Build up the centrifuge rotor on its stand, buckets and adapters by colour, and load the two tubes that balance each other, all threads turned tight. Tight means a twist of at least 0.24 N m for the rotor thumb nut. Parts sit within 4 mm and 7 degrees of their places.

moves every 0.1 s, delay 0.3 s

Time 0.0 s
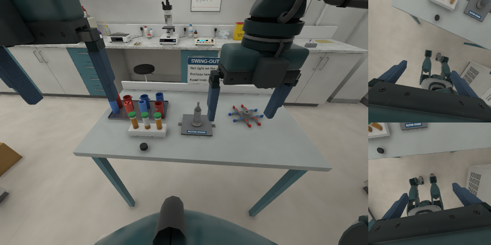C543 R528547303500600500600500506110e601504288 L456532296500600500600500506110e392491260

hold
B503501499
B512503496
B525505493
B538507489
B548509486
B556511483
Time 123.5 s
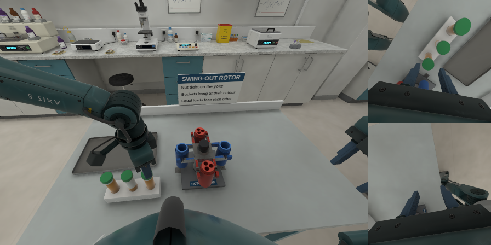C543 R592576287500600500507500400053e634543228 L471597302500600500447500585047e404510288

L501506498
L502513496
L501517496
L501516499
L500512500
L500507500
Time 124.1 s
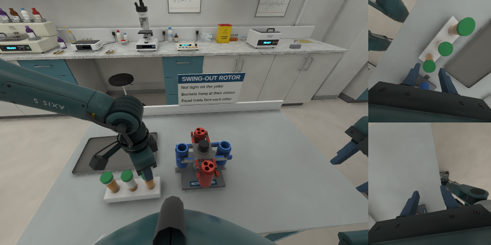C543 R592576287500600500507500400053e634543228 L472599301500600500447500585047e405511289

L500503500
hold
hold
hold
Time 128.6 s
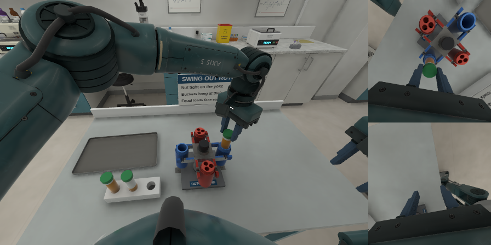C543 R592576287500600500507500400053e634543227 L535585323500600500447500585033e466514297

L500501500500500500511
hold
hold
L500500500
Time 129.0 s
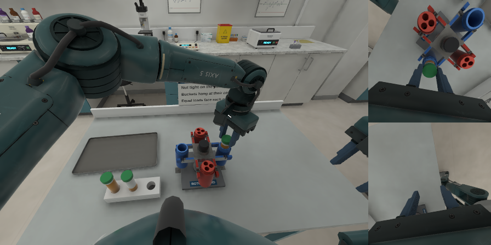C543 R592576287500600500507500400053e634543228 L536590322500600500447500585033e466517298

hold
hold
hold
hold
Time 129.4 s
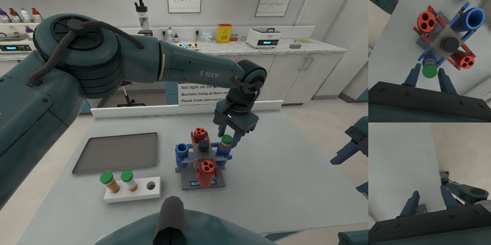C543 R592576287500600500507500400053e634543228 L536590322500600500447500585044e466517298

L499489500
L496478499500500500504
L484471496
L469473491e467472497
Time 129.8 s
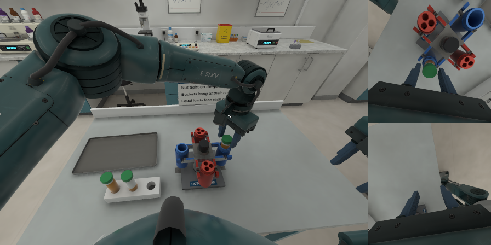C543 R592576287500600500507500400053e634543228 L535589322500600499447500585044e466517298

L452484487e451473498
L441497484500500500500
L436506482
L435511482
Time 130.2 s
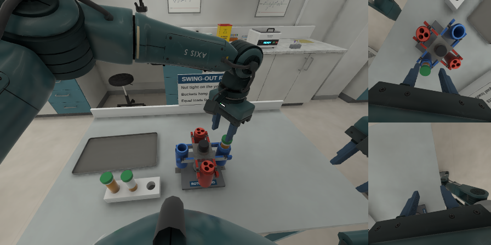C543 R592576287500600500507500400053e634543227 L526578320500600500447500585048e459509297

L435515481
L435519482
L435521482e444502481
L435522482e445504477
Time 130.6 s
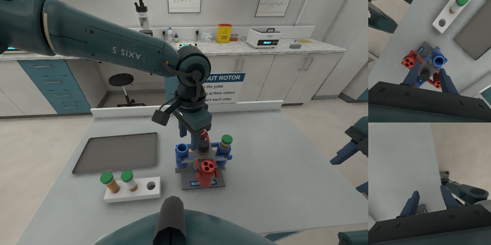C543 R592576287500600500507500400053e634543227 L500581313500600500447500585048e434503296

L436521482
L435520482
L436517482
L441513483e443532458
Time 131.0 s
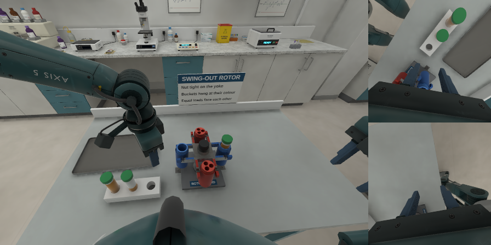C543 R592576287500600500507500400053e634543227 L476588306500600500447500585048e409503288

L455509487e454536464
L470506492
L486502497
L496500499
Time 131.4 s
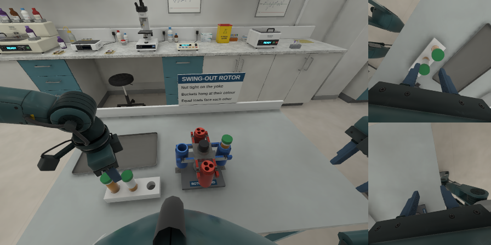C543 R592576287500600500507500400053e634543227 L451595299501600500447500585048e385513273

hold
hold
hold
L498506503
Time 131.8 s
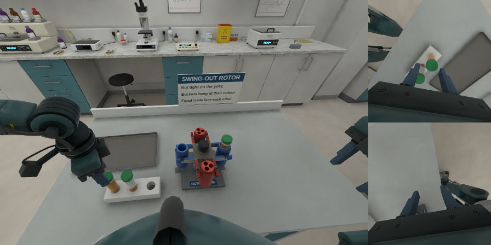C543 R592576287500600500507500400053e634543227 L443597297500600500447500585048e378519265

L497512504e497511502
L497516503e497516503
L498515501e498513503
L500512500
L500507500
